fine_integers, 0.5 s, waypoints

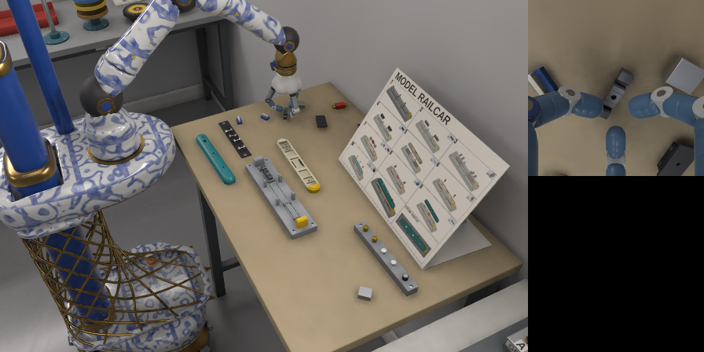R 591 -20 22, 4 6 -100, 87 -49 0, 25, tips 0 -21 133, 18 10 133, -18 10 133. Base. Camera 9 -1216 950, 28 69 -67, 91 -41 -3
59090,-2047,2205,-26808,-15774,-912,2546,0,-2078,13300,1788,1029,13271,-1809,1024,13262,0,0,0

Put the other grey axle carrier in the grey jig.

58780,-2136,194,-26806,-15785,-929,2574,0,-2134,13303,1744,1009,13280,-1743,1025,13268,2,-1,0
